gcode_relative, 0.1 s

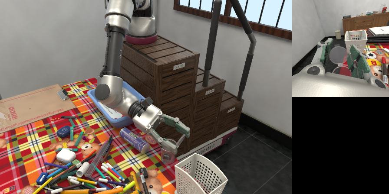R 596 656 115, -30 94 -17, 88 20 -42, 53. Camera 974 1056 612, -46 -70 -54, -84 55 0

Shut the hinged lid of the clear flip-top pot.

G91 G1 X0.0 Y0.0 Z0.0 A0.0 B0.0 C0.0 S68.1
